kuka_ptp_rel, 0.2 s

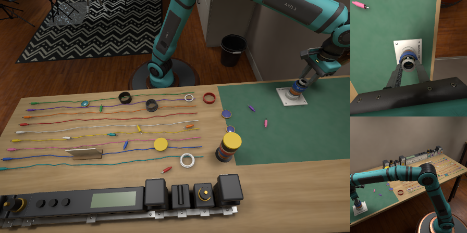R joints -61 19 84 0 77 -42, 445 685 877, 0 0 -100, -98 -22 0, 35. Base. Camera 961 160 1432, -52 -5 -85, -2 100 -5

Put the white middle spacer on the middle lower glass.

PTP_REL {A1 0.02, A2 0.10, A3 0.34, A4 0.00, A5 -0.44, A6 -0.02}
GRIP(30.0)
